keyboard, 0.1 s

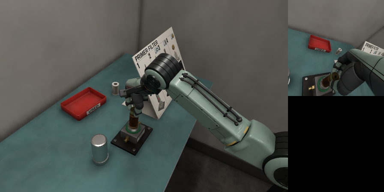R 8 486 523, 1 100 -1, -35 1 94, 21, tips 19 35 148, 31 75 150, 7 75 149, -14 49 72. Camera 636, 5 63 78, 100 -9 0

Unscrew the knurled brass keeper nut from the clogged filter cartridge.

> d1 q7 x15
